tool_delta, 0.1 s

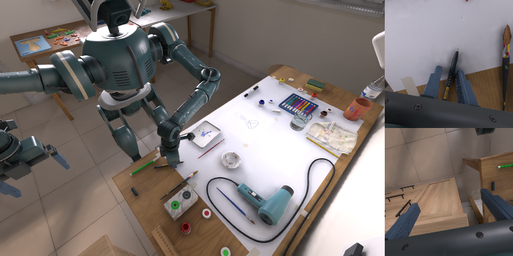R -413 447 212, 0 100 0, 75 0 66, 110. L -83 661 385, 0 100 0, 21 0 -98, 26. Base. Camera 674, 0 75 66, 100 0 0

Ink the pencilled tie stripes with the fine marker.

L500500499500500500474 B500500500
